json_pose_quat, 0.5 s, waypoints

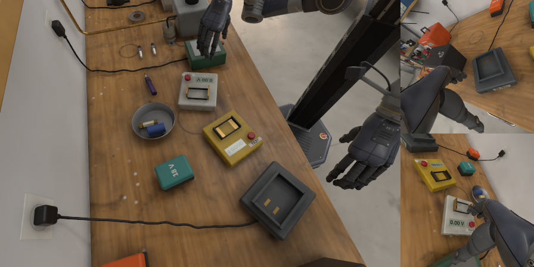R 340 -488 154, 0 0 -100, 100 1 0, 96, tips 15 -10 124, 21 103 125, 4 104 125, -12 104 122, -28 103 103. L 565 -43 163, 0 0 -100, -100 0 0, 96, tips 15 12 123, 21 -106 124, 4 -106 125, -13 -107 122, -28 -104 102. Camera 873 -252 627, -39 -23 -89, -49 87 -1
{"right": {"position": [0.340, -0.488, 0.154], "rotation": [0.001, 0.703, 0.711, -0.001], "gripper": 0.096, "thumb": [0.015, -0.010, 0.124], "index": [0.021, 0.103, 0.125], "middle": [0.004, 0.104, 0.125], "ring": [-0.012, 0.104, 0.122], "little": [-0.028, 0.103, 0.103]}, "left": {"position": [0.565, -0.043, 0.163], "rotation": [0.000, -0.707, 0.707, 0.002], "gripper": 0.096, "thumb": [0.015, 0.012, 0.123], "index": [0.021, -0.106, 0.124], "middle": [0.004, -0.106, 0.125], "ring": [-0.013, -0.107, 0.122], "little": [-0.028, -0.104, 0.102]}}

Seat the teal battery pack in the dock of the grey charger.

{"right": {"position": [0.460, -0.465, 0.137], "rotation": [0.071, 0.600, 0.795, -0.053], "gripper": 0.088, "thumb": [0.015, -0.004, 0.124], "index": [0.021, 0.098, 0.125], "middle": [0.004, 0.099, 0.125], "ring": [-0.012, 0.099, 0.122], "little": [-0.028, 0.099, 0.106]}, "left": {"position": [0.526, 0.015, 0.168], "rotation": [0.000, -0.707, 0.707, 0.001]}}
